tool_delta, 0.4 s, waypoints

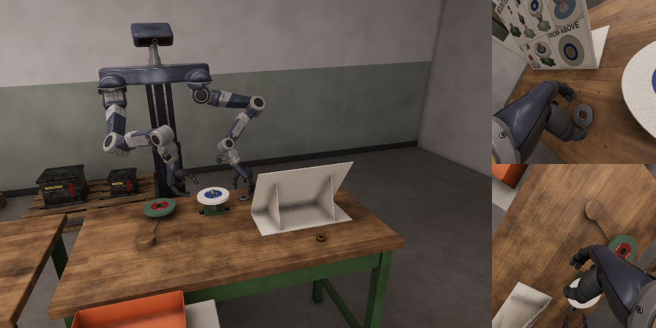R -237 564 1143, 75 64 16, -63 76 -13, 44, tips 15 17 124, 24 77 125, 7 76 125, -10 40 66, -22 38 59. L -39 725 1432, -6 100 4, -86 -7 51, 68, tips 15 -5 124, 24 -88 125, 7 -88 125, -10 -41 66, -21 -39 59. Base. Camera 782, -1 38 93, 100 3 0

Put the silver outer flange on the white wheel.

R500500500500500500499t500500500i500500500m500500500r500500500l500500500 L494498508507500510501t500501500i500500500m500500500r500500499l500500500 B500500500
